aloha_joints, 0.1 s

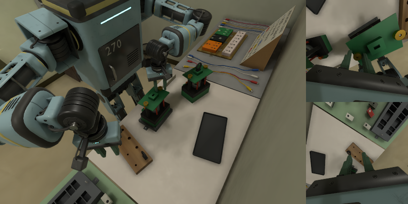R joints 81 71 -66 112 88 -100 85, 387 -391 278, 0 0 -100, -72 -69 0, 30. L joints 82 15 -90 116 76 -93 58, 292 0 177, 0 0 -100, -68 -73 0, 31. Torso joints 519. Base. Camera 652 -450 731, -45 48 -75, 80 60 -10
[1.437, 0.258, -1.571, 2.024, 1.319, -1.617, 1.007, 0.29, 1.406, 1.247, -1.151, 1.953, 1.539, -1.740, 1.489, 0.28, 0.519, 0.000, 0.000, 0.000]

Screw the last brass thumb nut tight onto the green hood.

[1.390, 0.256, -1.529, 2.024, 1.290, -1.664, 1.481, 0.29, 1.406, 1.247, -1.151, 1.953, 1.539, -1.740, 1.489, 0.28, 0.519, 0.000, 0.000, 0.000]
